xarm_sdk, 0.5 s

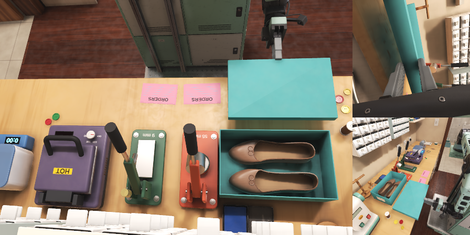R 400 342 62, 100 0 0, 0 0 100, 25. Camera 900 162 913, -32 -15 -93, -6 99 -14
arm.set_servo_cartesian([400.4, 341.7, 61.6, 90.3, 0.3, 89.8])
arm.set_gripper_position(193)

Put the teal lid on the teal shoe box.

arm.set_servo_cartesian([415.8, 339.3, 148.9, 89.9, 0.2, 89.5])
arm.set_gripper_position(4)
